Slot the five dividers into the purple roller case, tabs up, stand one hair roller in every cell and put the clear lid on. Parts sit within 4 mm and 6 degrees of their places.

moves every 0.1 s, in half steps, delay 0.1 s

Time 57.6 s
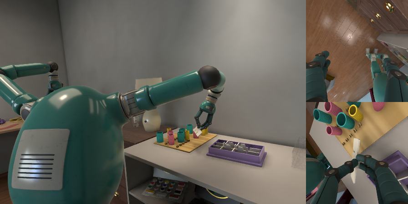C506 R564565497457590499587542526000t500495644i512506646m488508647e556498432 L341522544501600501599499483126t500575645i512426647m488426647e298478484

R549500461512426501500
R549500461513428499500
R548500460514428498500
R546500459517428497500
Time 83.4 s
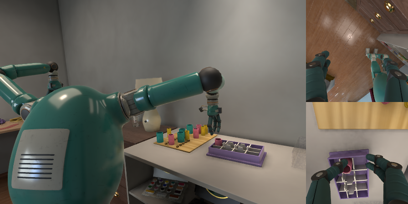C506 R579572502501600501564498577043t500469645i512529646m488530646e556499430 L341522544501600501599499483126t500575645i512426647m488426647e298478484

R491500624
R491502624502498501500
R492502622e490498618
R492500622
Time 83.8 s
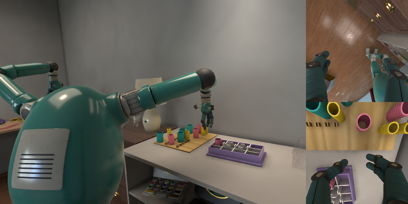C506 R577572528500600501564499577043t500469645i512529646m488530646e557499456 L341522544501600501599499483126t500575645i512426647m488426647e298478484

R491500624
R492508619
R493508610
R495506594
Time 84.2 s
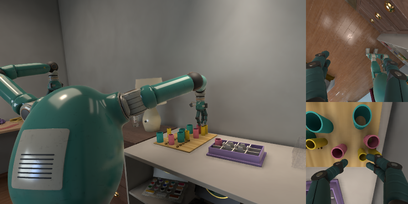C506 R575573554500600501564499577043t500469645i512529646m488530646e549504483 L341522544501600501599499483126t500575645i512426647m488426647e298478484

R497504564
R500504534
R504502512
hold
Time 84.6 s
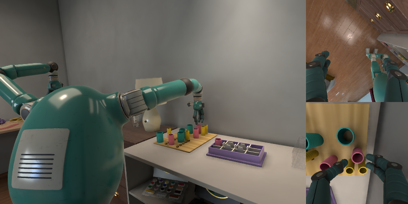C506 R575574563501600502564498577043t500469645i512529646m488530646e542509494 L341522544501600501599499483126t500575645i512426647m488426647e298478484

hold
hold
R498504499
R498512499t500504500i500496500m500496500
R498528499t500505500m500495500
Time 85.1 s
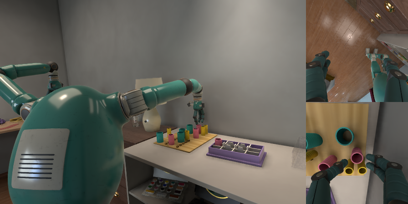C506 R574575563501600502563498577043t500469645i512529646m488530646e543509494 L341522544501600501599499483126t500575645i512426647m488426647e298478484

R498536499t500505500i500496500
R500532500501500498500t500505500i500496500m500495500e502506501
R500520500t500505500i500496500m500495500
Rt500505500i500496500
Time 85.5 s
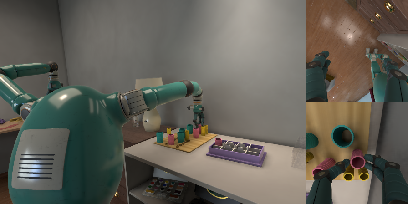C506 R574581563502600502564497577031t500476645i512524646m488524646e543510494 L341522544501600501599499483126t500575645i512426647m488426647e298478484

Rt500501500i500501500m500499500
Rt500506498i500496499m500495499
Rt500512495i500491497m500491497
R500502500t500516494i500487497m500487496
Ri500488497
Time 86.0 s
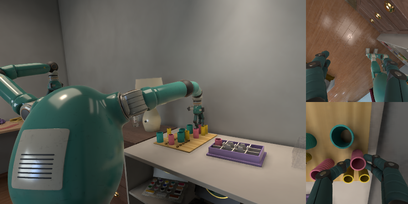C506 R574582563502600502564497577027t500478645i512523646m488522646e543510494 L341522544501600501599499483126t500575645i512426647m488426647e298478484

R500498500m500487496
R500486500
R500468500
R500438500
